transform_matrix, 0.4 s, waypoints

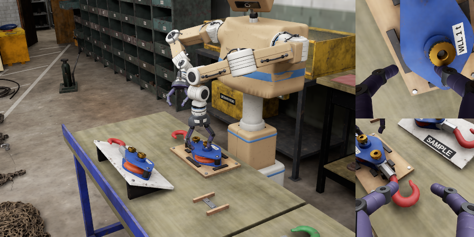R 339 -160 171, 55 61 -57, 74 -67 0, 46, tips 0 -31 146, 0 31 147. L 398 151 88, -1 1 -100, -96 28 1, 51, tips 0 37 146, 0 -31 147. Base. Camera 1146 1408 807, -42 -82 -37, -88 47 -4
right matrix: 0.383 0.740 0.553 0.339 0.423 -0.673 0.607 -0.160 0.821 0.001 -0.571 0.171; gripper: 0.046; thumb: 0.000 -0.031 0.146; index: 0.000 0.031 0.147
left matrix: -0.278 -0.961 -0.008 0.398 -0.961 0.278 0.005 0.151 -0.003 0.009 -1.000 0.088; gripper: 0.051; thumb: 0.000 0.037 0.146; index: 0.000 -0.031 0.147
base: 0.000 0.000 0.000

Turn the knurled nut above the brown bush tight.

right matrix: 0.383 0.740 0.553 0.339 0.421 -0.673 0.608 -0.162 0.822 0.000 -0.570 0.171
left matrix: -0.275 -0.962 -0.003 0.392 -0.962 0.275 -0.001 0.113 0.002 0.003 -1.000 0.088; gripper: 0.044; thumb: 0.000 0.029 0.145; index: 0.000 -0.032 0.147
